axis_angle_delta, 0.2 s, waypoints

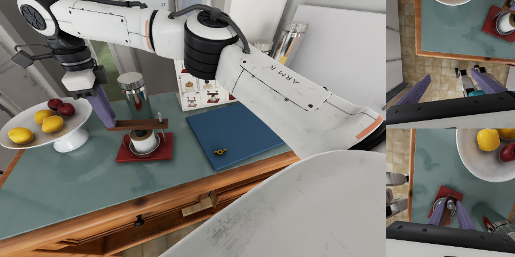R 556 17 160, 0 0 -100, 98 -21 0, 35. L 347 272 229, 0 0 -100, 0 -100 0, 128. Base. Head -31 46. Camera 139 -41 456, 59 -36 -72, -52 -86 0

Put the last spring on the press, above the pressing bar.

right position: 0.0 0.0 1.4
base: 0.0 0.0 0.0
